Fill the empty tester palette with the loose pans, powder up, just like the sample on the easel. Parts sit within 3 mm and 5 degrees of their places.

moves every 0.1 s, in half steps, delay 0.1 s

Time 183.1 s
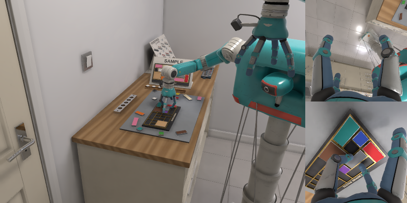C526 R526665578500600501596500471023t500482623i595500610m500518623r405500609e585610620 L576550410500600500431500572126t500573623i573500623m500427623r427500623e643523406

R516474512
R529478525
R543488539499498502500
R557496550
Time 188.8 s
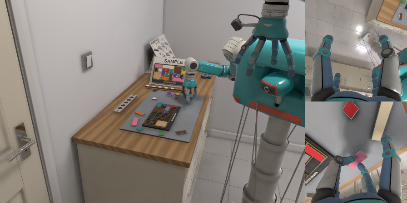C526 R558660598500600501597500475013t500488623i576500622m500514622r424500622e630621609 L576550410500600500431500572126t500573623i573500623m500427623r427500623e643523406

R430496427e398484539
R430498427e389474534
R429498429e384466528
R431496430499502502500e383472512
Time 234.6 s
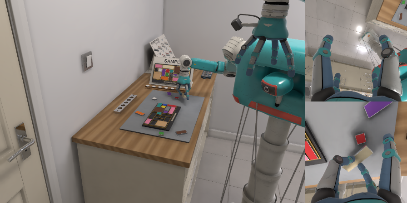C526 R552660614500600501596500529013t500488622i580500620m500515622r421500620e624617615 L576550410500600500431500572126t500573623i573500623m500427623r427500623e643523406

R432498418500524500500i498500501e414496519
R430498417500524500500e409482522
R432496418500524500500e403472520
R432496418499524502500e397472511
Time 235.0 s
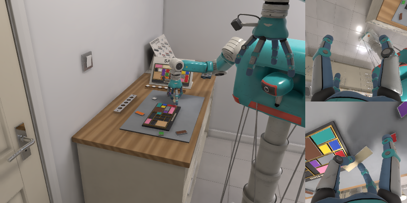C526 R536660595500600501599500510013t500488622i578500621m500515622r424500622e606616618 L576550410500600500431500572126t500573623i573500623m500427623r427500623e643523406

R432498418499524502500e394478498
R432498418499524502500e397490482
R432496418499526502500
R433496417498524499500e405508456
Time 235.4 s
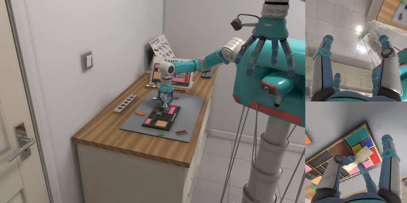C526 R523660579500600501600500495013t500488622i578500621m500515622r424500622e583612618 L576550410500600500431500572126t500573623i573500623m500427623r427500623e643523406

R435498418500524500500e406498454
R444500433500520500500
R455504447499516502500
R472510465499510502500
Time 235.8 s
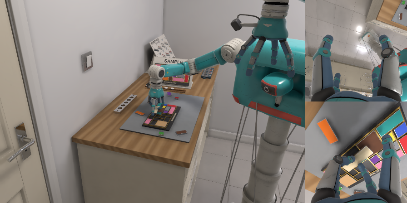C526 R508660561500600501597500476013t500488622i578500621m500515622r424500622e564613609 L576550410500600500431500572126t500573623i573500623m500427623r427500623e643523406

R485514480500506500500
R495508491
hold
R502498501499500502500
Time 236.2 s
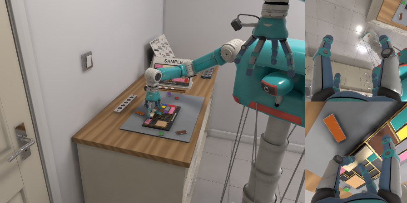C526 R504663557501600501596500472013t500488622i578500621m500515622r424500622e559615603 L576550410500600500431500572126t500573623i573500623m500427623r427500623e643523406

hold
hold
R502502514500504500500
R504508524500510500500
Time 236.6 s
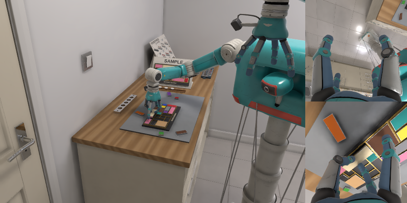C526 R504663558500600501596500472013t500488622i578500621m500515622r424500622e560615604 L576550410500600500431500572126t500573623i573500623m500427623r427500623e643523406

R502510520
R501506508
R502504501
R503506500
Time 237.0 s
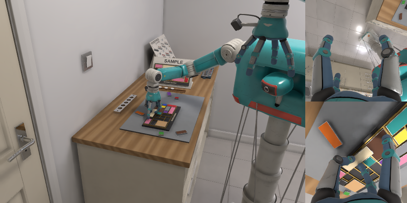C526 R505665561500600501595500468013t500488622i578500621m500515622r424500622e562616605 L576550410500600500431500572126t500573623i573500623m500427623r427500623e643523406

hold
hold
hold
R502500501500496500500
R502498501500490500500
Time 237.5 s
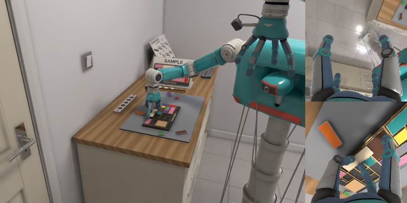C526 R505665561500600501595501468013t500488622i578500621m500514622r424500622e562616605 L576550410500600500431500572126t500573623i573500623m500427623r427500623e643523406

hold
R502500501
R502502501
R502502501
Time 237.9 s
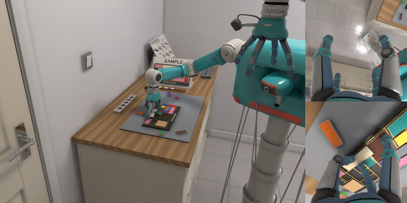C526 R505665561500600501596501472013t500488622i578500621m500514622r424500622e562615605 L576550410500600500431500572126t500573623i573500623m500427623r427500623e643523406

R500502500
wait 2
Rt500505498i501500499m500492497r498500499
Rt500500499i508500495m500497499r490500495
Rt500496501i514500491m500502501r484500490
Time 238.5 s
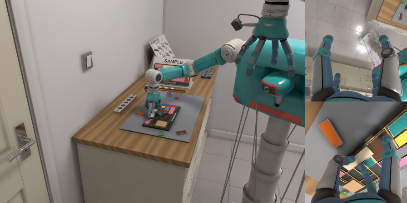C526 R505665561499600501596501472013t500488622i578500621m500514622r423500621e562615605 L576550410500600500431500572126t500573623i573500623m500427623r427500623e643523406

Rt500494501i516500489m500504501
Rt500494502m500505502r491500493
Rt500494502i506500495m500505502r492500494
R502496501t500498501m500505502
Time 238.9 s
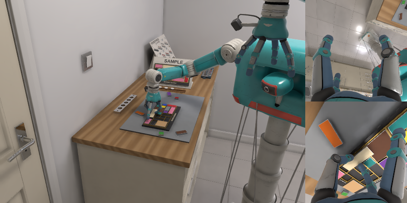C526 R505665561500600501596501472020t500482623i594500610m500515622r408500612e562615605 L576550410500600500431500572126t500573623i573500623m500427623r427500623e643523406

R502488501m500505502
R499482494t500501500m500501501
R498484483m500499500
R498490480
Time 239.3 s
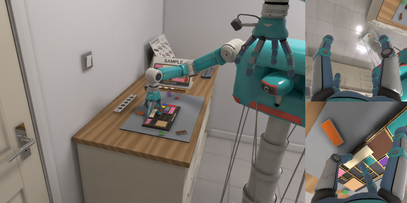C526 R505664560500600501596501472025t500481624i596500609m500520624r403500608e561615605 L576550410500600500431500572126t500573623i573500623m500427623r427500623e643523406

R499494489
hold
hold
R506494518t500506500m500494500
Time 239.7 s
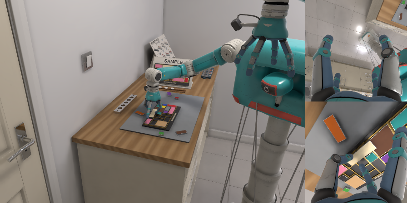C526 R504663558500600501596501472024t500482624i596500609m500519624r403500608e560615604 L576550410500600500431500572126t500573623i573500623m500427623r427500623e643523406

R510492536
R516494554t500506499m500494499
R520496562t500506499m500493499
R518500558t500505500m500494500
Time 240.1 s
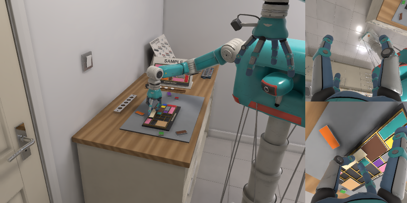C526 R507662566500600501596501472011t500488623i596500609m500513623r403500608e563613608 L576550410500600500431500572126t500573623i573500623m500427623r427500623e643523406

R512504546t500504500m500495500e529498518
R508510529t500505500m500494500
R504514514t500505500m500494500
R502512504t500502499m500496498
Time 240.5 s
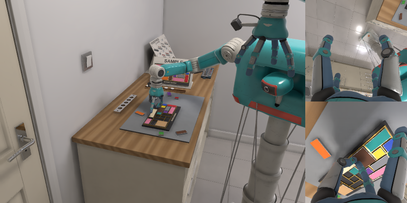C526 R509663574500600501596501472001t500493623i596500609m500507624r403500608e570612613 L576550410500600500431500572126t500573623i573500623m500427623r427500623e643523406

R501508498t500506497i498500502m500490495r502500502
R499502492i495500504m500491495r505500504
R497498488t500505498i495500504m500493497r505500504
R497498488i495500504r504500503
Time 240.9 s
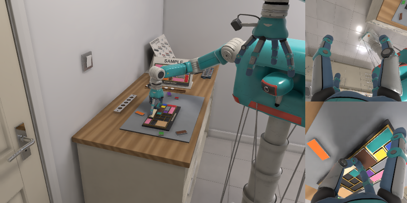C526 R509666573500600501596501472000t500495623i593500611m500505624r407500611e570613612 L576550410500600500431500572126t500573623i573500623m500427623r427500623e643523406

R499498489t500504498i495500504r505500503
R499498489t500506497m500491495r505500503
R497498488t500509495i496500503m500486492r505500504
R499498489i496500503r504500503
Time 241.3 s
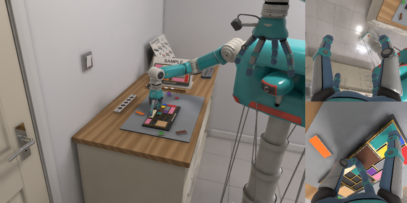C526 R508666570500600501596501472000t500496623i588500615m500505624r413500615e568613611 L576550410500600500431500572126t500573623i573500623m500427623r427500623e643523406

R499498492i496500503r506500503
Rm500487492r506500503
R500496500t500508496i499500500m500488493r506500503
R500490500t500509495m500487492
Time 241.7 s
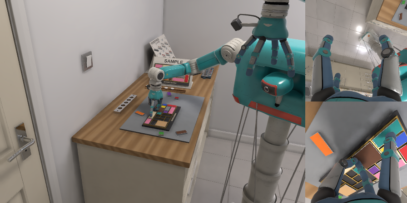C526 R508666569500600501596501472000t500496623i584500618m500504624r419500619e567614610 L576550410500600500431500572126t500573623i573500623m500427623r427500623e643523406

R500484500r504500502
R501482498t500508495m500488492
R500484497
Rt500509495m500487492
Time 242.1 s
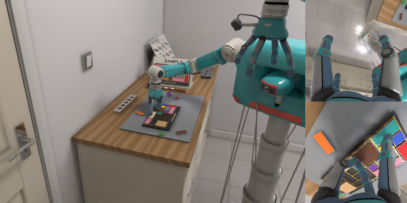C526 R508663569500600501596501472000t500496623i581500620m500504624r423500621e567613610 L576550410500600500431500572126t500573623i573500623m500427623r427500623e643523406

Rt500504498i505500497m500493497
Rt500503498i507500495m500494497r496500498
Ri508500495r494500497
Rm500494496r493500497
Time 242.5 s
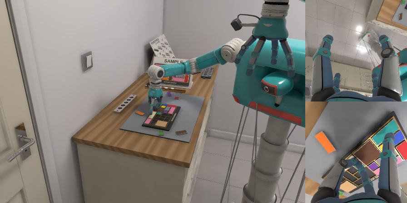C526 R508662568500600501596501472000t500495623i584500618m500505624r421500620e566612610 L576550410500600500431500572126t500573623i573500623m500427623r427500623e643523406

R501494508500502500500t500501498i506500495m500496497r494500497
R501488518500504500500t500493500i506500495m500506499r492500495
R500486538500506500500t500485500m500516500r490500493
R501492560500510500500t500483500i505500496m500518500r490500492
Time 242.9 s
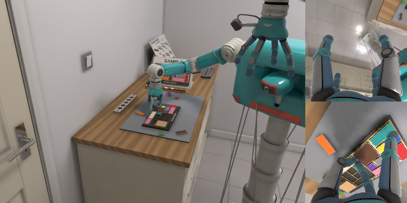C526 R507661571500600501596501470002t500491623i587500616m500507622r412500615e567612611 L576550410500600500431500572126t500573623i573500623m500427623r427500623e643523406

R501496577500514500500m500514501
R501498590500516500500t500495500
R500498597500516500500i504500497r498500498
R499498598500516500500i504500497m500501500r498500498e529492518
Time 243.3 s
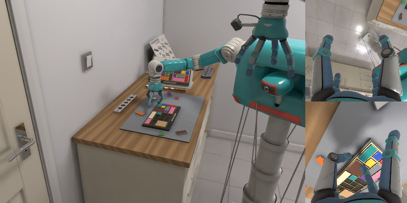C526 R507661588500600501592500461032t500477623i589500614m500522623r407500611e573609616 L576550410500600500431500572126t500573623i573500623m500427623r427500623e643523406

R499498598500518500500t500501500m500499500r498500498
R500500600500518500500i503500497m500499500r498500498
R501500590500516500500i503500497r496500496
R500504574500514500500i503500497
